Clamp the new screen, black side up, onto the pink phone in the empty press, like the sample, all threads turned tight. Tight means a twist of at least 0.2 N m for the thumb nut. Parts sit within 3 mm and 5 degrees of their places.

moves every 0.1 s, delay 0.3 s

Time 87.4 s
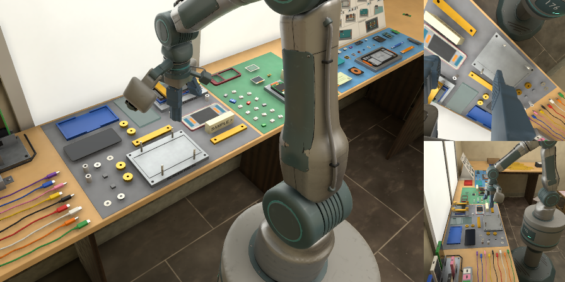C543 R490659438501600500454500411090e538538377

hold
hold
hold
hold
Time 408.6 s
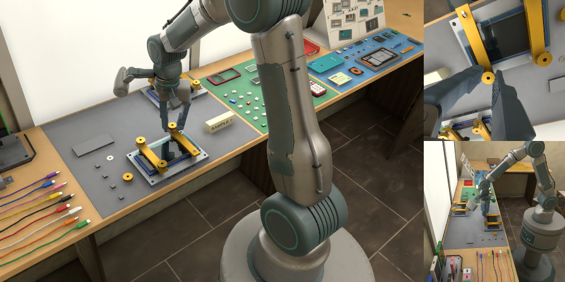C543 R483677449500600500400500494023e529552390

R504499502501559499500
R505499502500558499500
R505499500500558499500
R505499499500558499500
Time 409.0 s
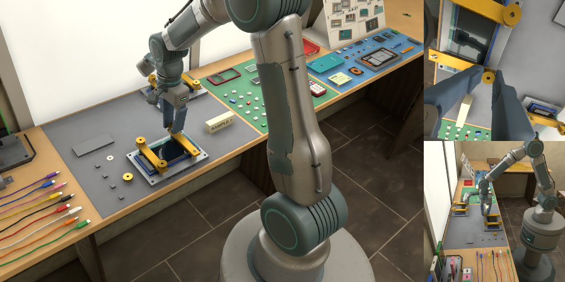C543 R484677452500600500441500581023e529553392

R505499498500552500500
R504499498500542500510
R502499498500525499509
hold
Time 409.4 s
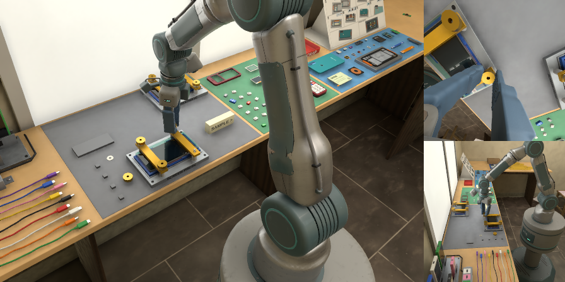C543 R487677452501600500514500599023e530552392

hold
R499499499500496500500
R499499500503482499500
R497498502506466498500
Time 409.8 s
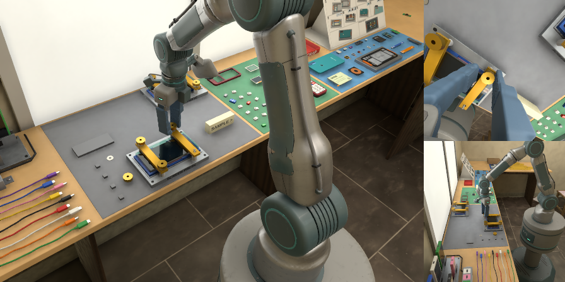C543 R488677452501600500552499585032e530552392

R495498501504452499500
R494499500501444500500
R494499498500442500500
R494498496500441501500
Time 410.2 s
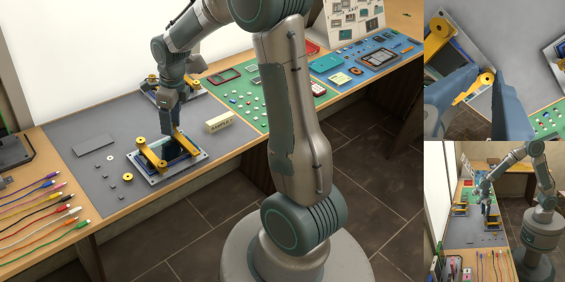C543 R486677453502600505519494598032e530552391

R494498494500441501500
R495499493500441501500
R497499492500441501500
R499499492500441501500
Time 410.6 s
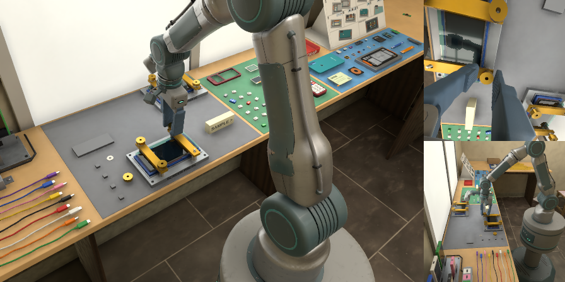C543 R484677452497600504437495577032e530552390

R500498492500441500500
R501499492500441500500
R503499492500442500500
R505499493499442500500
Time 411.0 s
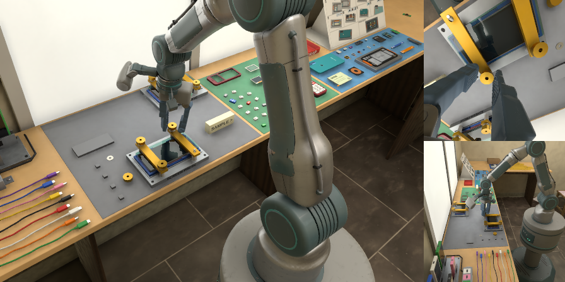C543 R483677449494600500400494500032e530552390

R506498494499441500500
R507499495500441500500
R508499497500441500500
R508499498500441500500
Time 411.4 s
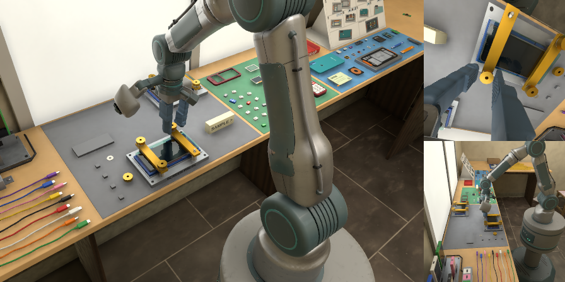C543 R484677446497600495437494423032e530552390

R507499500500442500500
R507499501500442499500
R506499503500441499500
R506499504500441500500
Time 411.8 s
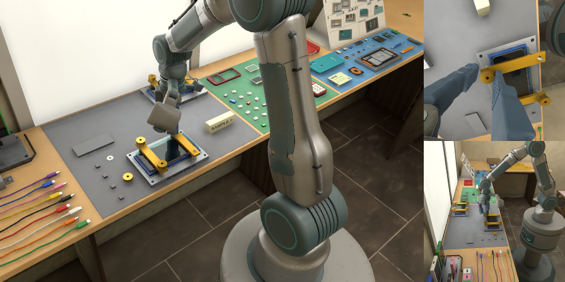C543 R487677446500600494509494401032e530552390

R505498505500441500500
R503498506500443500500
R500499505501449500500
R498499504501458500483
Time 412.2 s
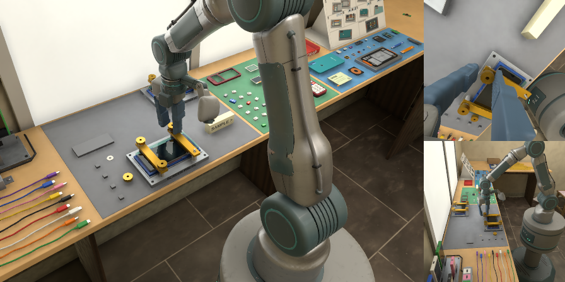C543 R490677448505600496589494454032e530552391

R498498502501476499500
R499498501501492500500
hold
R500498499500501500500
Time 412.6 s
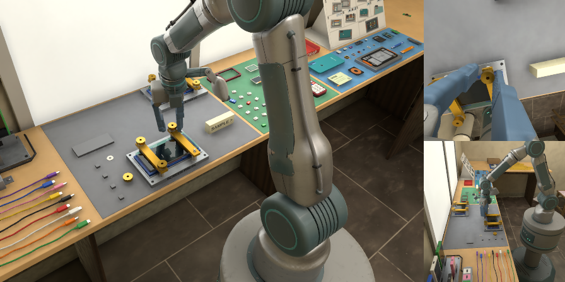C543 R490677450506600500598494517032e530552391

hold
hold
hold
hold
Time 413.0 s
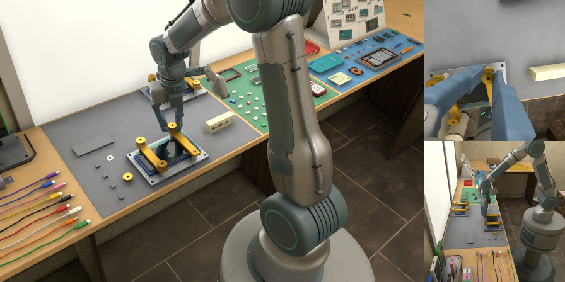C543 R489677450507600501597493525023e529552391

hold
hold
R500497499
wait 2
R500497497500517500500
R500497495500536500500
R499497493500548500500
R498497493500555500500
R497497493500558500500
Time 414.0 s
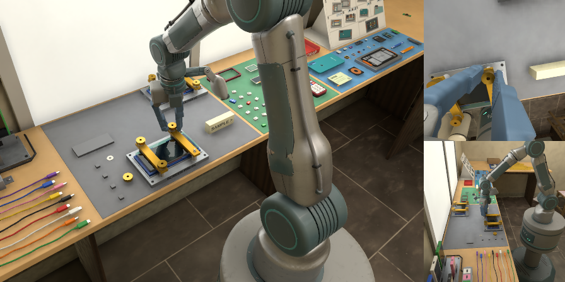C543 R489677450507600501597493521023e529552391

R496497493500559500500
R495498494500559500500
R494498496500558500500
R493497497500558501500
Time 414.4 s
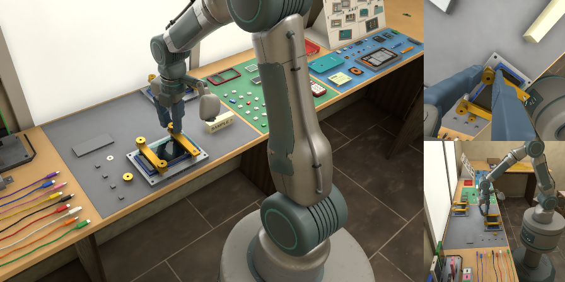C543 R489677448506600497586493449023e529552391

R493497498500559501500
R493497500500559501500
R493497501500559501500
R494497502501559501500
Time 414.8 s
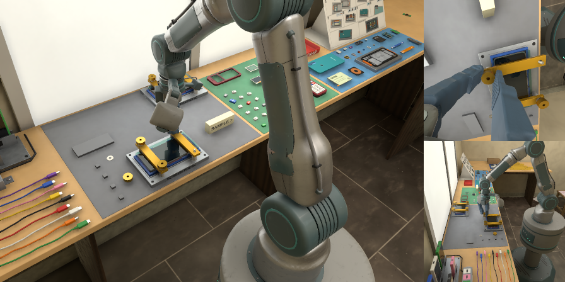C543 R487677446502600494515494401023e530552391

R495497503501558500500
R496497504500558500500
R497497505500559501500
R499497505501559500500
